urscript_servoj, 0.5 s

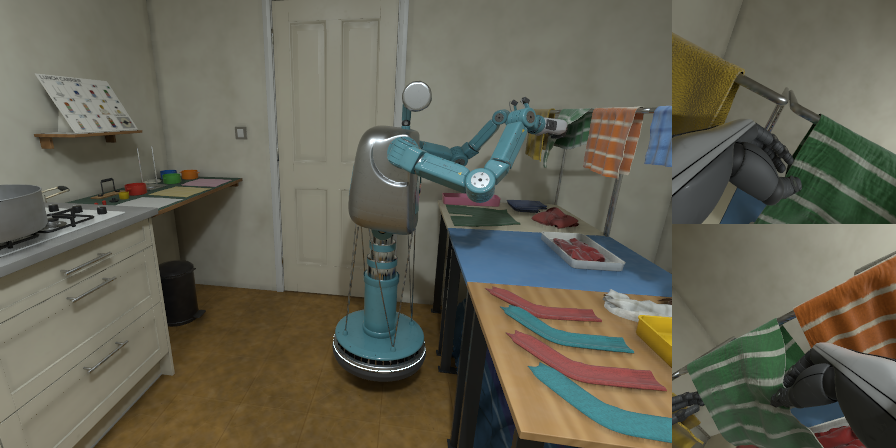R joints 75 28 -27 101 52 -69 89, 625 -104 1252, 30 89 -34, 95 -31 0, 0, tips 15 42 126, 20 53 126, 3 49 126. L joints 78 22 -25 86 46 -67 83, 690 124 1255, 38 -86 -34, -91 -41 0, 19, tips 16 -30 124, 22 -65 126, 4 -63 125. Torso joints 279. Base. Camera 74 -1643 1322, -17 94 -29, 98 18 0
servoj([1.3057, 0.4967, -0.4682, 1.7661, 0.9067, -1.2080, 1.5613]) # right
rq_move(255) # right
set_thumb([0.015, 0.042, 0.126]) # right
set_index([0.020, 0.053, 0.126]) # right
set_middle([0.003, 0.049, 0.126]) # right
servoj([1.3667, 0.3869, -0.4370, 1.5023, 0.8024, -1.1647, 1.4510]) # left
rq_move(204) # left
set_thumb([0.016, -0.030, 0.124]) # left
set_index([0.022, -0.065, 0.126]) # left
set_middle([0.004, -0.063, 0.125]) # left
set_torso([0.279])
set_base([0.000, 0.000, 0.0000])

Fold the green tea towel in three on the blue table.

set_thumb([0.017, 0.066, 0.117]) # right
set_index([0.020, 0.035, 0.119]) # right
set_middle([0.004, 0.041, 0.122]) # right
servoj([1.3467, 0.4330, -0.4069, 1.5251, 0.8202, -1.1753, 1.4392]) # left
rq_move(185) # left
set_thumb([0.015, -0.026, 0.124]) # left
set_index([0.021, -0.068, 0.125]) # left
set_middle([0.004, -0.068, 0.125]) # left
